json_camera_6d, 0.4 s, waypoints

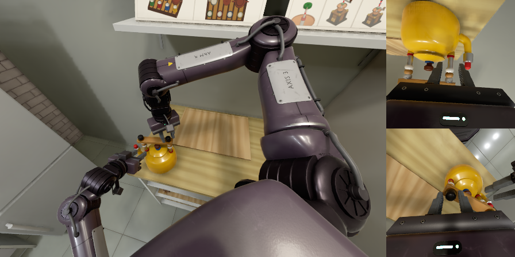R -110 39 560, 0 67 74, -86 38 -35, 33. L -244 114 588, 19 -22 96, -97 -17 15, 36. Base. Head -35 48. Camera 648, 0 -67 -74
{"right": {"position": [-0.110, 0.039, 0.560], "rotation": [0.517, 0.636, -0.573, -0.856, 0.385, -0.345], "gripper": 0.033}, "left": {"position": [-0.244, 0.114, 0.588], "rotation": [-0.126, 0.962, 0.244, -0.974, -0.167, 0.153], "gripper": 0.036}, "base": [0.000, 0.000, 0.000], "head": [-0.612, 0.837]}

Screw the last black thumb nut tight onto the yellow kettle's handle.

{"right": {"position": [-0.110, 0.038, 0.560], "rotation": [0.988, 0.114, -0.105, -0.155, 0.734, -0.661], "gripper": 0.033}, "left": {"position": [-0.237, 0.088, 0.610], "rotation": [-0.138, 0.960, 0.242, -0.972, -0.179, 0.154], "gripper": 0.036}, "base": [0.000, 0.000, 0.000], "head": [-0.610, 0.837]}
